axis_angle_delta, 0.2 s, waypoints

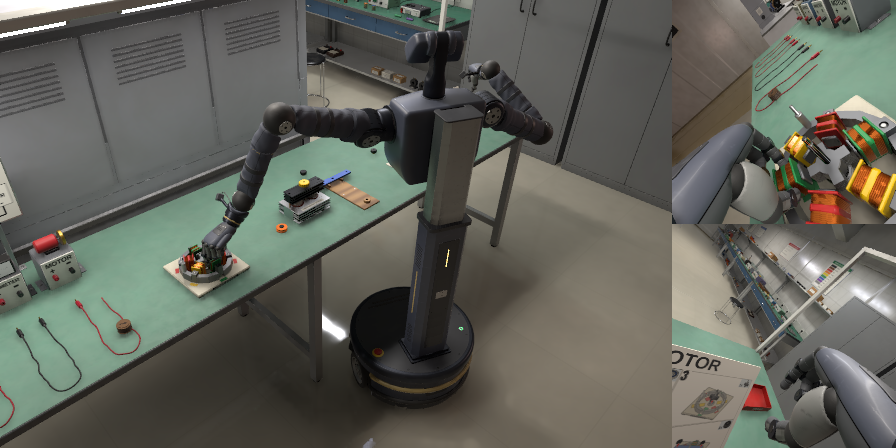R 498 -449 1103, 40 -21 -89, 88 -17 44, 22, tips 15 21 124, 15 73 126, 6 43 74, -10 41 66, -21 39 59. L 1 776 852, -6 13 -99, 44 -89 -14, 14, tips 15 -27 124, 15 -66 125, 7 -45 63, -10 -42 56, -22 -42 51. Base. Camera -1414 881 1997, 76 -28 -59, -34 -94 1

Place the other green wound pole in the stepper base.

right position: 0.1 -0.1 -0.1; rotation: 0.34 0.79 0.52 0.2; gripper: 2.2; thumb: 0.0 -0.1 0.0; index: 0.0 0.0 0.0; middle: 0.0 0.0 0.0; ring: 0.0 0.0 0.0; little: 0.0 0.0 -0.1
left position: 0.0 -0.1 -1.1; rotation: 0.91 0.41 0.01 0.1; gripper: 0.0; thumb: 0.5 -3.9 -1.7; index: 0.8 3.9 -2.0; middle: 0.0 0.0 0.0; ring: 0.0 0.0 0.0; little: 0.0 0.0 0.0
base: 0.0 0.0 0.1
